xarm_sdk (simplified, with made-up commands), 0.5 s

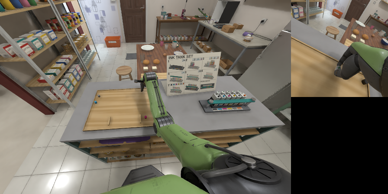R 691 -107 37, 2 17 -98, 99 -13 0, 4, tips 15 33 124, 16 59 125, 6 44 69, -10 41 60. Base. Camera 127 -17 584, 65 -14 -75, -21 -98 0
arm.set_servo_cartesian([691.4, -107.2, 36.5, -180.0, -10.1, 82.7])
arm.set_gripper_position(33)
arm.move_thumb(15.2, 32.8, 124.3)
arm.move_index(16.1, 59.1, 125.0)
arm.move_middle(6.4, 44.0, 69.0)
arm.move_ring(-9.9, 40.6, 60.5)
base.move(0.0, 0.0, 0.0)

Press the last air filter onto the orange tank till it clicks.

arm.set_servo_cartesian([691.3, -107.4, 58.2, -180.1, -10.0, 82.7])
arm.set_gripper_position(0)
arm.move_thumb(15.9, 38.8, 122.7)
arm.move_index(16.9, 53.5, 123.1)
arm.move_middle(6.5, 44.0, 65.1)
arm.move_ring(-9.9, 41.6, 58.4)
